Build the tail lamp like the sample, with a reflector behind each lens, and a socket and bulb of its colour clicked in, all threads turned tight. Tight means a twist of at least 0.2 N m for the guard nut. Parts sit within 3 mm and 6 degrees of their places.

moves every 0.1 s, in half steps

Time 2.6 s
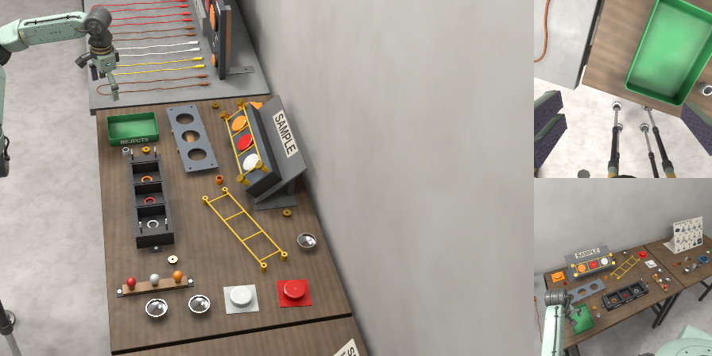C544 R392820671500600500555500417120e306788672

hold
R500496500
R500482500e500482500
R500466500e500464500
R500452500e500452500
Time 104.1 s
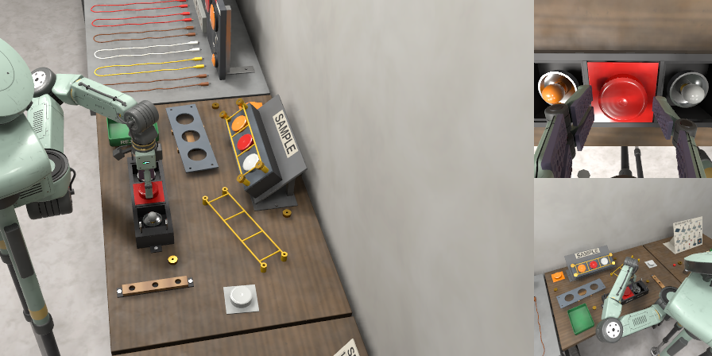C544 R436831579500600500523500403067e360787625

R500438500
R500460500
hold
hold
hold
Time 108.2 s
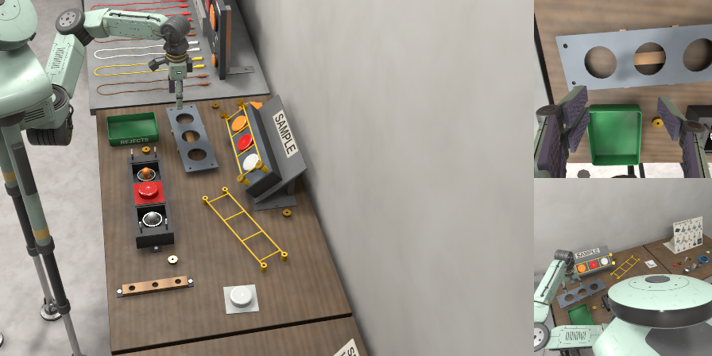C544 R452818665499600499523499403077e367779694

R602502554e580502491
R602502554e582502487
R602502554e581502483
R604500554e585500476
R604500554
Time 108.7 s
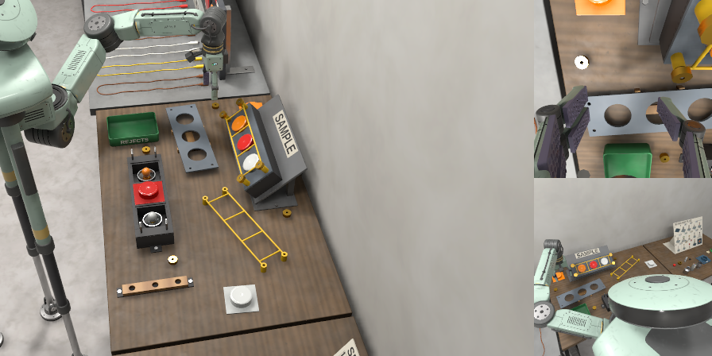C544 R478818679499600499523499403077e389780690

R600502554
R602508556
R600514552e596508446
R596530548
R588550546504498496500
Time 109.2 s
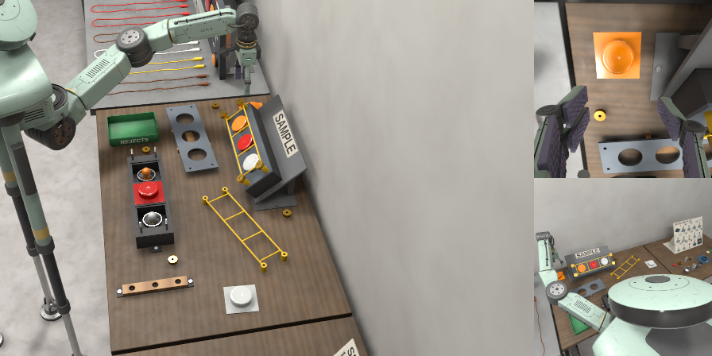C544 R503823692499600499523499403077e416783677

R561576533
R539590522
R518582511
R506566504
R500538500
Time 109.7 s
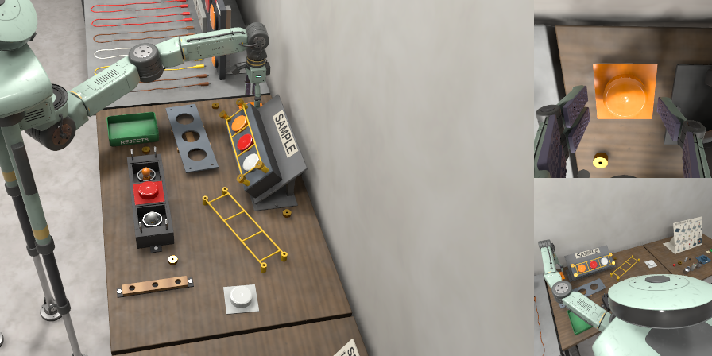C544 R510842696500600500524500403077e424794673

R500512500500500500500e496498502
hold
hold
R498518496
R496534494
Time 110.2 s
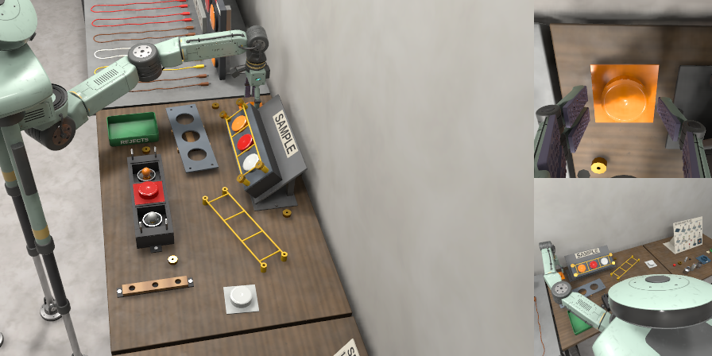C544 R510845696500600500524500403077e423794674

R496534494
R498520498
R500508500
hold
hold
hold
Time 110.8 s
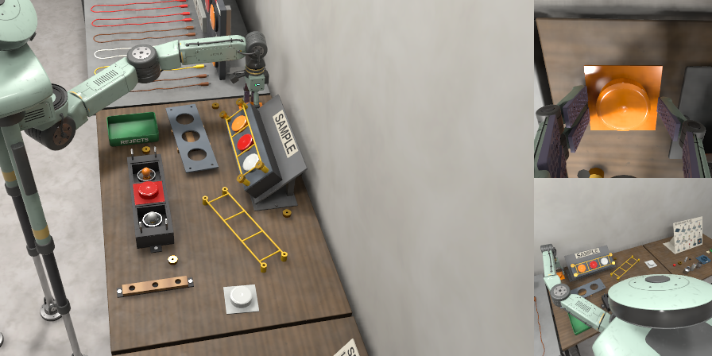C544 R510848695500600500524500403077e422797676

R500500500500500500473
hold
hold
hold
hold
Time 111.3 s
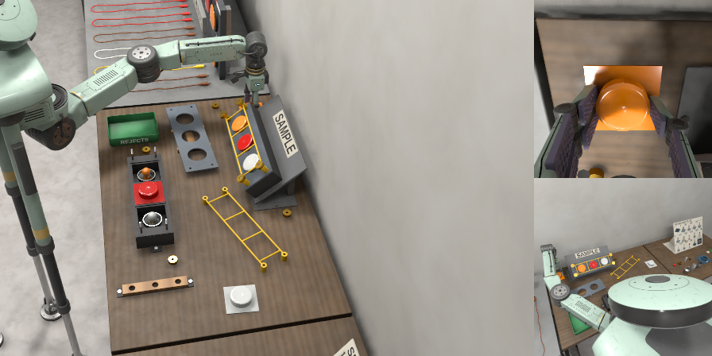C544 R510848695500600500524500403057e422797676

hold
hold
hold
R494488498
R484464497
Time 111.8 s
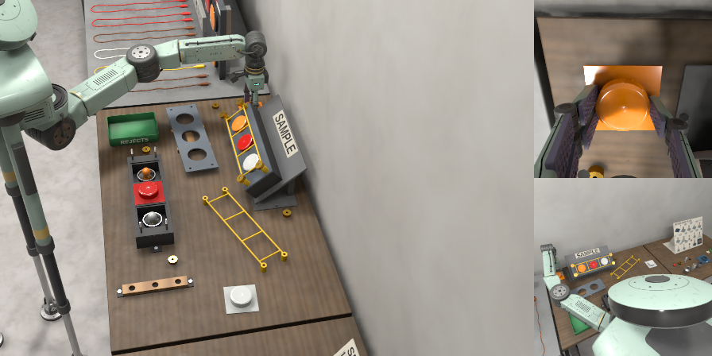C544 R509847695500600500524500403056e421797676

R460448490
R429450481e422470551
R409464474e402474558
R399470468e400476552
R398474462e404480542
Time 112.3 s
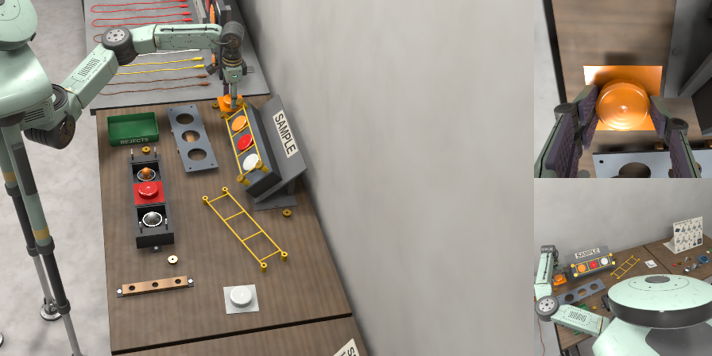C544 R489836689501600501524501403056e401790688

R400478458
R402478454
R404480450e421486519
R406478444e424484513
R411478438498502502500e432486509
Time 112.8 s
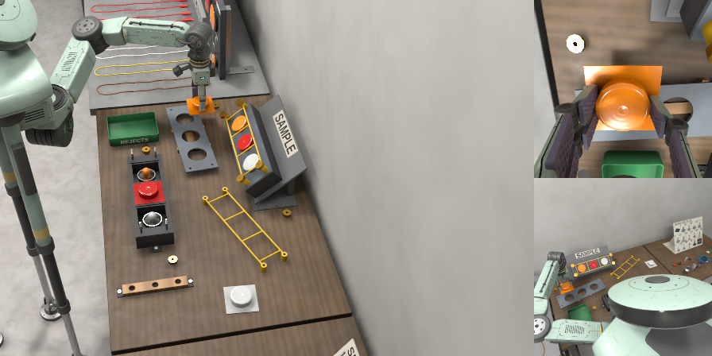C544 R464830676501600501524501403056e378786694

R417478431e440486505
R419478425e446486502
R425478421e458482498
R433480419e470480495
R440480412e482478493
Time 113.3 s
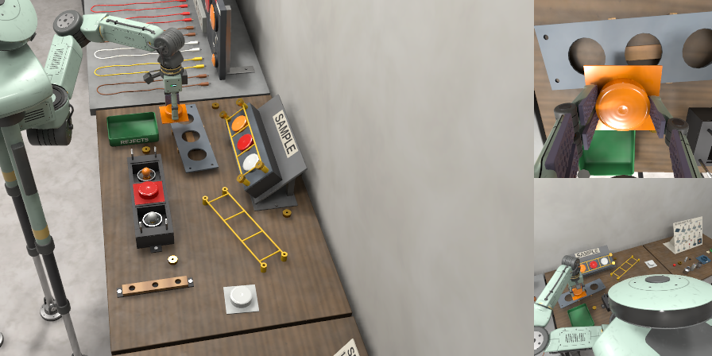C544 R444825656501600501523501403056e365781694

R446478406e494476492
R452478402e506472490
R458478400498502502500e517464485
R466478395e531460481
R473478393e555472484
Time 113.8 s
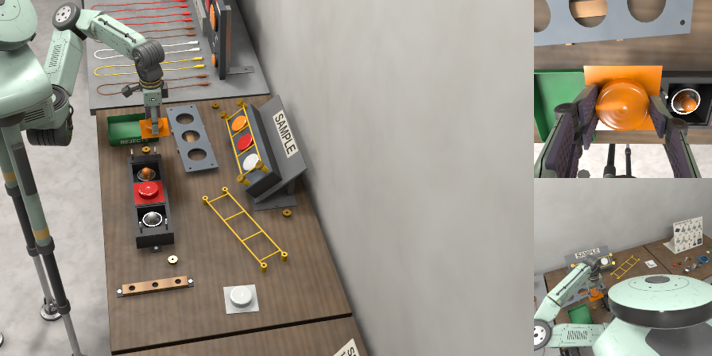C544 R434819630501600502522501403056e367773691

R481482393e575484485
R487488390e595494482
R492506398e601504478
R494530408e607524479
R497548434e581528485
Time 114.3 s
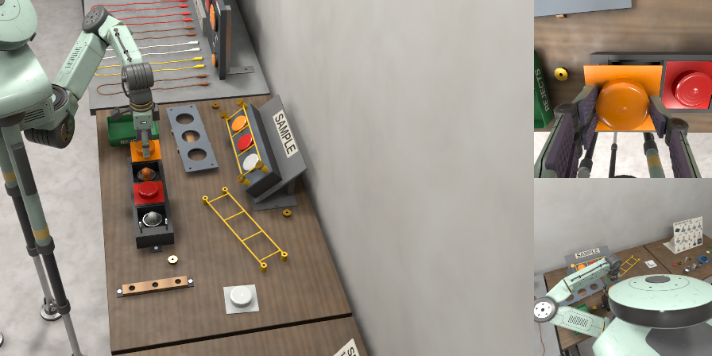C544 R431821604500600501522501402056e391772686

R498554464
R499542488
R498520498
hold
hold
hold
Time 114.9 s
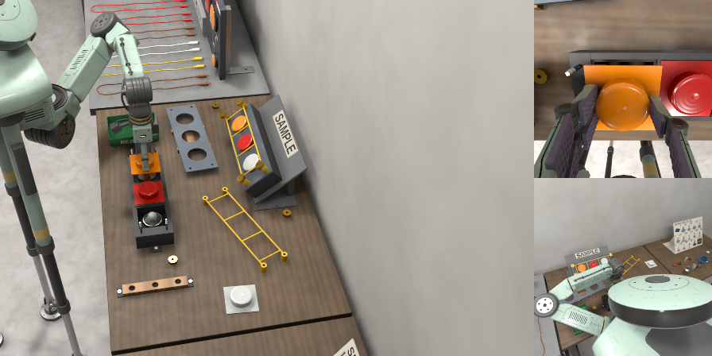C544 R431829602500600500522500402056e396775685

R502520500
R502540498
R500540498500498500500
R500524500
R500514500
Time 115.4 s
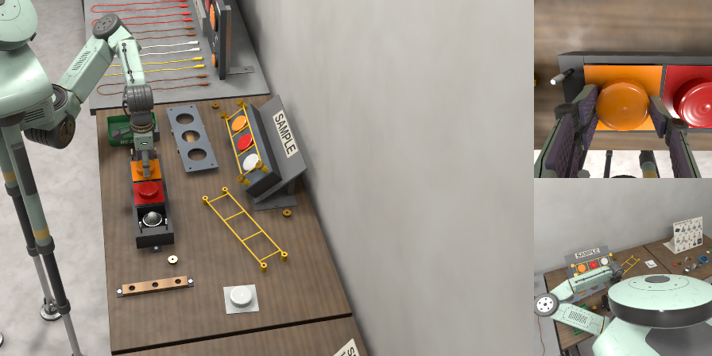C544 R431836601500600500523500403056e398777685

R500510500
hold
hold
R500500500500500500511
hold
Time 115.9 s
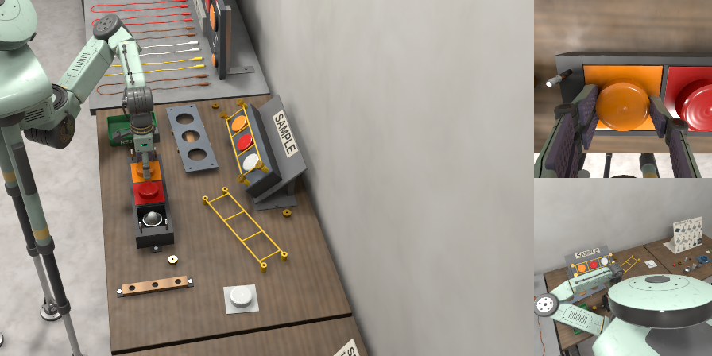C544 R431837601500600500523500403058e398778686

hold
hold
R500496500
R500470498
R502448494
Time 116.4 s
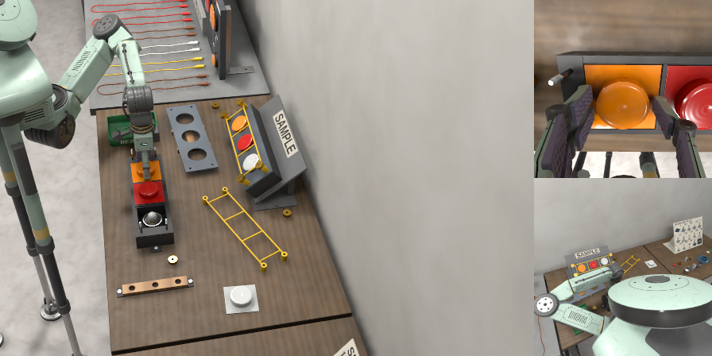C544 R431835601500600500523500403067e398777685

R505454482
R507478472e533490479
R505494478e529502485
hold
hold
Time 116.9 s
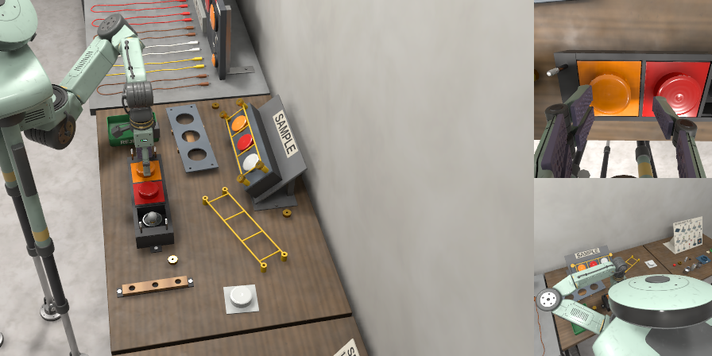C544 R432828597500600500523500403067e402775682

hold
B499499500
B497495500
B492487500
B487477500
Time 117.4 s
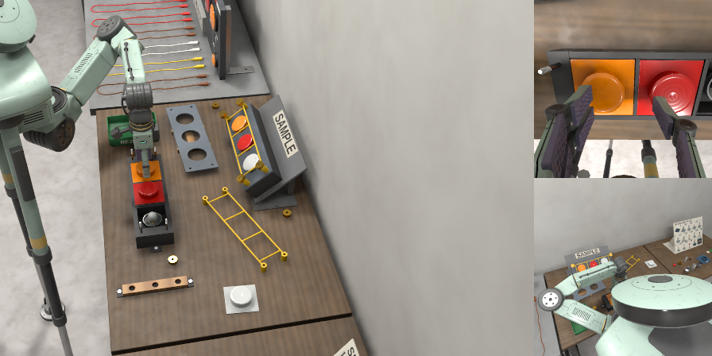C544 R432828593500600500523500403067e402775680

B482469500
B479465500
B478464499
B479465499
B482470500
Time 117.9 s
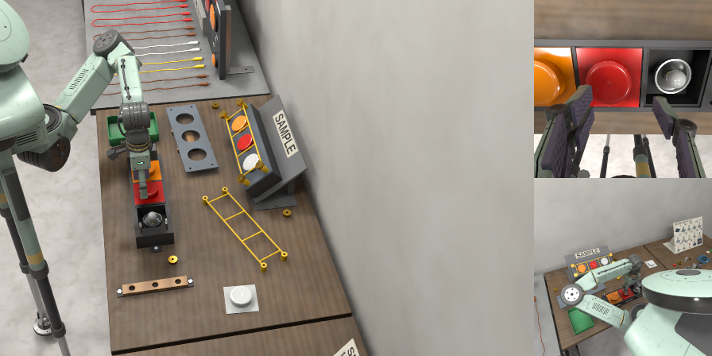C544 R433828572500600500523500403067e404775659

B487478500
B492487500
hold
hold
hold
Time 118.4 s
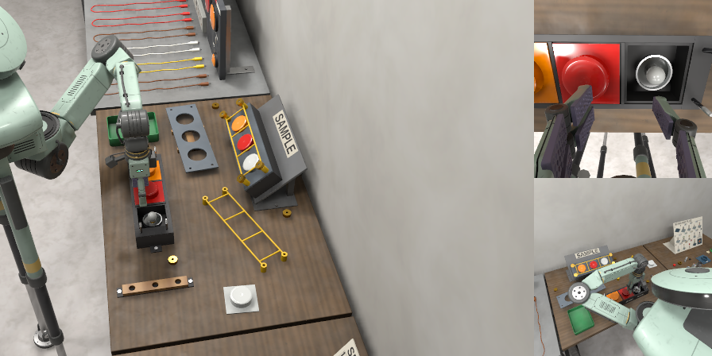C544 R433828567500600500523500403067e404775652

hold
hold
hold
hold
R513480487
R529464473
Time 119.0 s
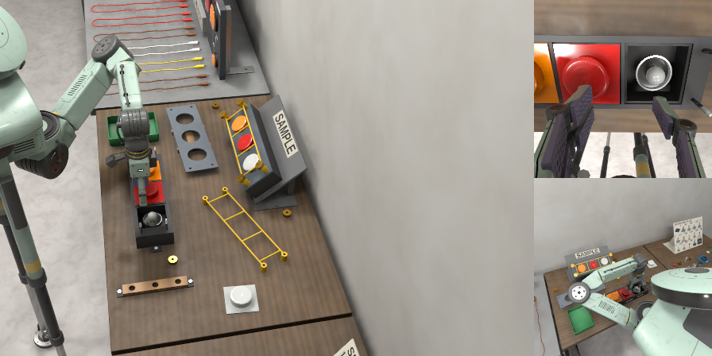C544 R434827566500600500523500403067e405774651

R550466452e570500455
R565480437500502500510e589510440
R577494427e587500428
R579500424500502500500e573488425
R577504425500504498500e565492425
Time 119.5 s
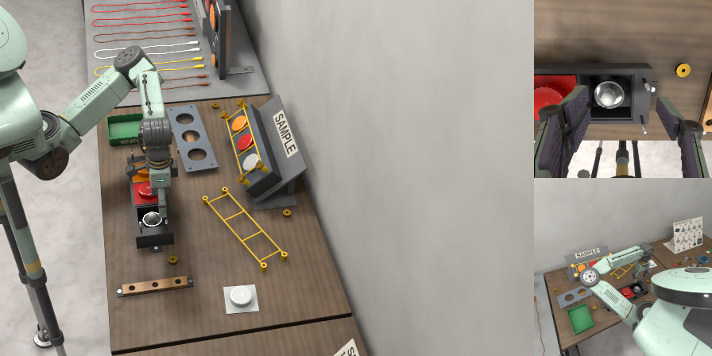C544 R451822550499600500522500402078e424773635

R579506424e561498421
R579506426500502498500e555500422
R577506427500502498500e551502420
R577506427500504498500e546506418
R579506424e542510416
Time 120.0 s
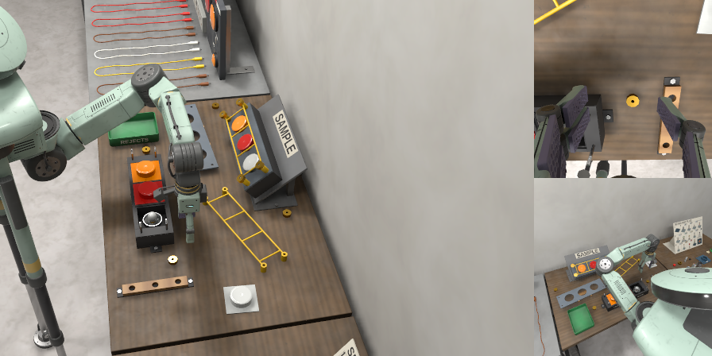C544 R471824530499600501519501402077e439773613

R581506424498502496500e538512412
R579506426498502496500e534514412
R579506424498504498500e530518407
R579510424e526520401
R577518427500502498500e520524397
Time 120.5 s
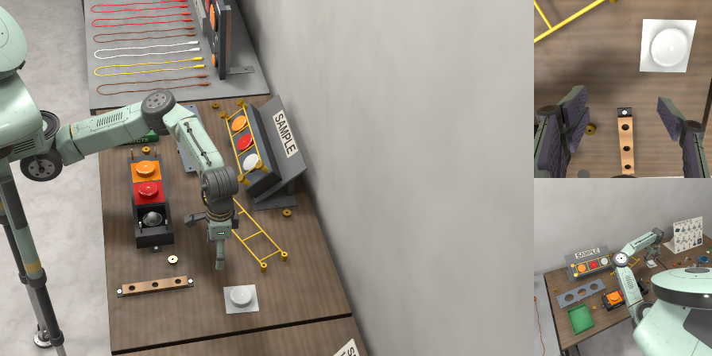C544 R492825511498600500516500401077e448778588

R575528431500502496500e514528397
R563548441e510536413
R550564456e507542440
R529568475e509538470
R512556491e506526498
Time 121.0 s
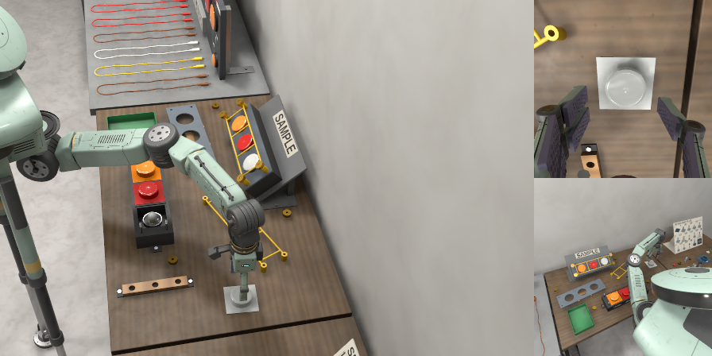C544 R506838497499600501515501401077e451787568

R504534500
hold
hold
hold
R500518498
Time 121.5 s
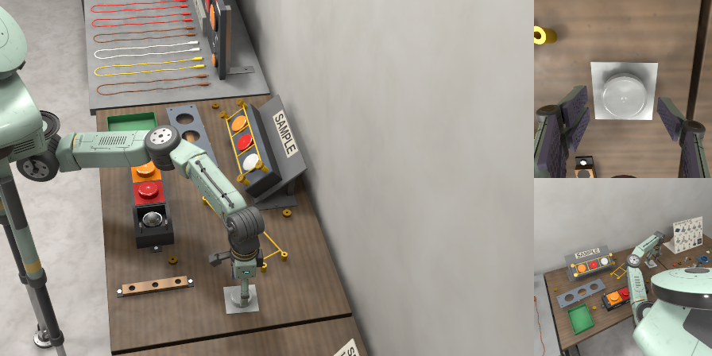C544 R506842497500600500515500401077e452789569

R498534498
R498534498
R500520500
R500510500
hold
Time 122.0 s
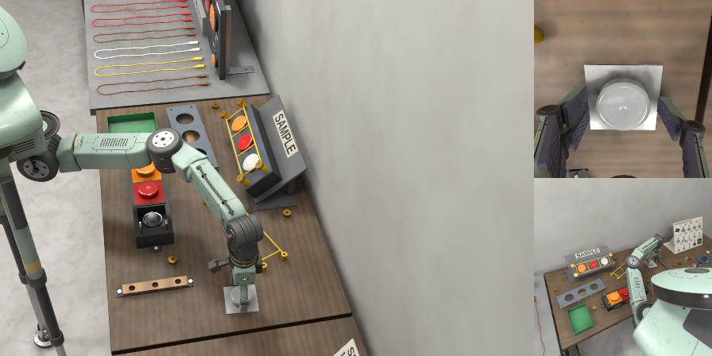C544 R506848497500600500515500401077e453792570

hold
hold
R500500500500500500473
hold
hold
hold
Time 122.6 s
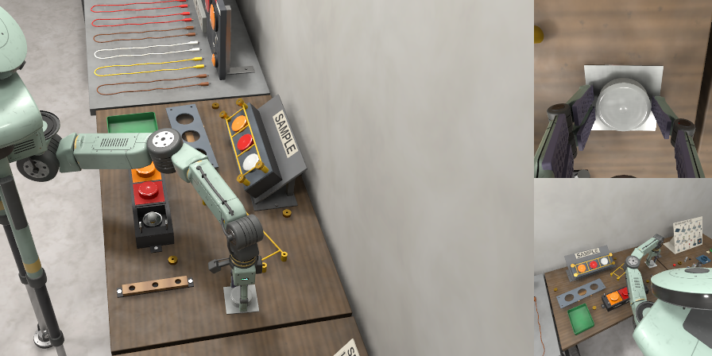C544 R506849497500600500515500401061e453792570

hold
hold
hold
hold
R498482500
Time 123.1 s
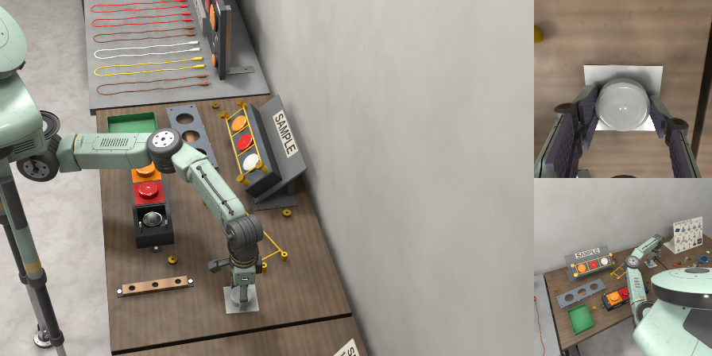C544 R506848497500600500515500401056e453792570

R496454502
R485428513e493460514
R467416531e490448542
R448422548e487446571
R433438565500498502500e486456591
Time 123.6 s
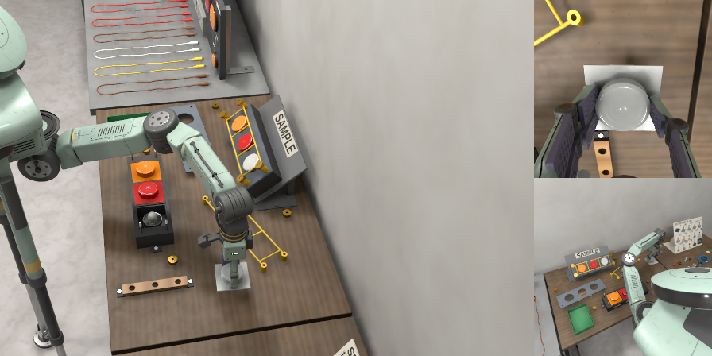C544 R498830504501600500516500401056e450782578

R423458571500496502500e480464601
R419470576500496504500e476472601
R417476578500496504500e470476599
R417478578e464478596
R417480578500496502500e460480590
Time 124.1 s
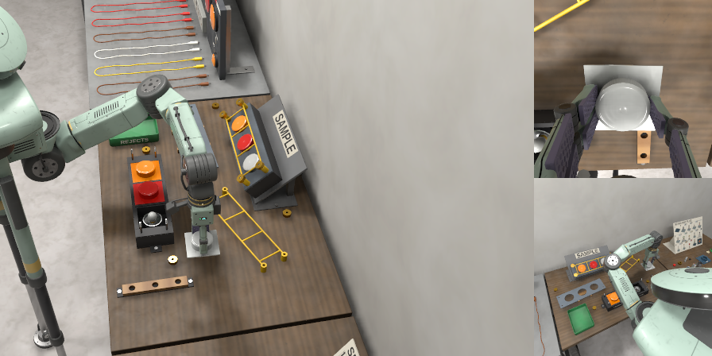C544 R477823524501600499519499402056e443774604

R415480578e464498588
R417478576502496504500e470518583
R417480578e461514580
R415482580500496502500
R413486580500496502500
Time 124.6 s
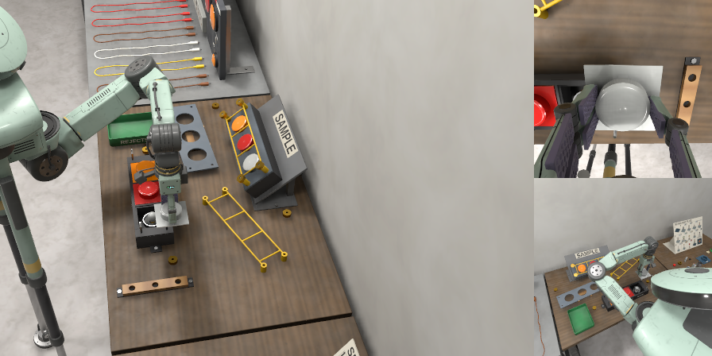C544 R455817544501600499522499403056e432775627

R419502574
R429530567e445516568
R448550550e450512554
R471556527e471512531
R488546509
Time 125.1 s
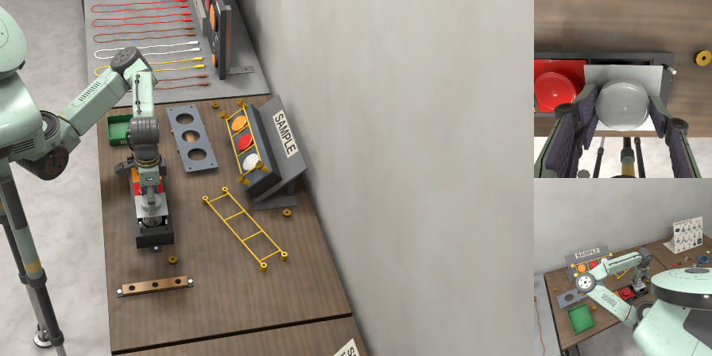C544 R441827556500600500523500403056e419778643

hold
R500504500
hold
hold
R502522500
R500542500
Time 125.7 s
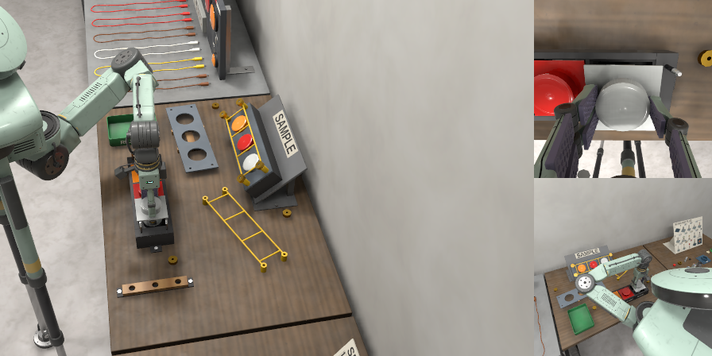C544 R441830556500600500523500403056e419780643

R500540500
R500524500
R500514500
R500510500
R500506500
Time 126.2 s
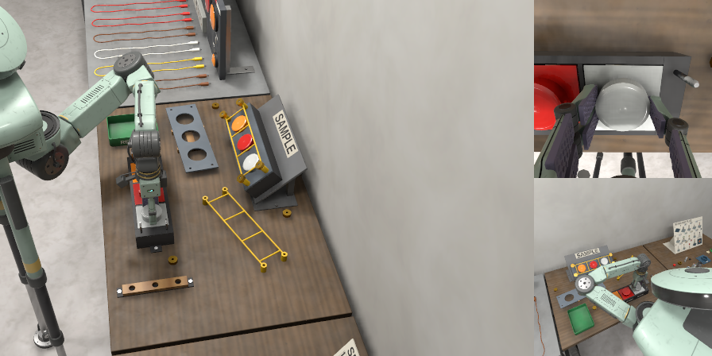C544 R441837556500600500523500403056e420783644

hold
hold
R500502500500498500511
hold
R500500500500500500500
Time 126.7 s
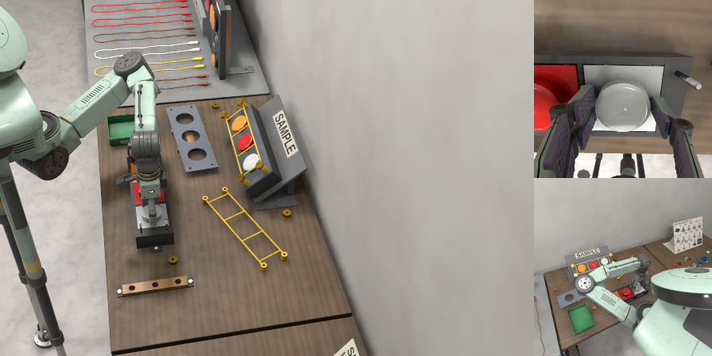C544 R441837556500600500523500403067e420783644

hold
R500484502
R502458504
R505442528500506500500
R513446564500516500500
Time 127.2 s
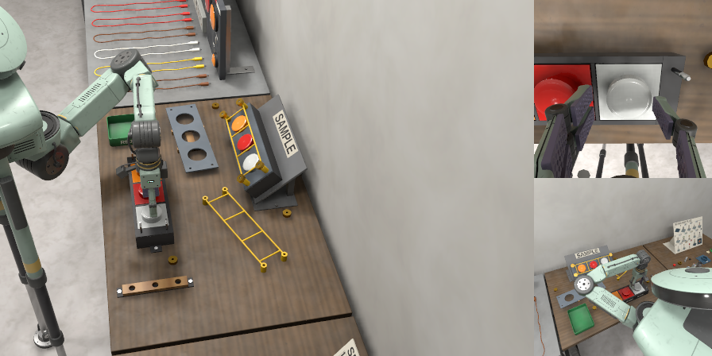C544 R442828560500600500520500402067e418781645

R518464593500530500540e440526553
R521484605500546500540e420514556
R523496609500556500540e408502552
R521500607500558500540e410496542
R521502609502558500540e415500536
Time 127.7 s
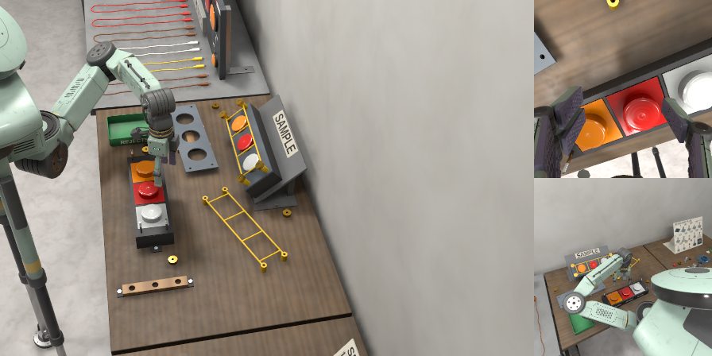C544 R447825587500600499477499403091e398784658

R523504613502560500534e421498527
R523504611502560500500e427496521
R521504607500558500500e437496515
R521504607502558498500e440492511
R523504611502560498500e452498508
